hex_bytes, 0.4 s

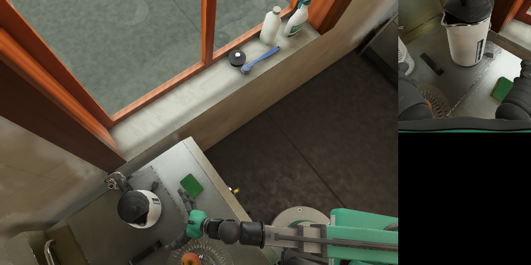R -101 1114 13, -77 61 16, 21 0 98, 126, tips 18 -101 127, 18 102 129, -18 102 129, -18 -102 129. Camera 1294, -1 95 30, 100 1 0

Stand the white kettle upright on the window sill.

87481E89D800800800000800800800800800800800800800800800800
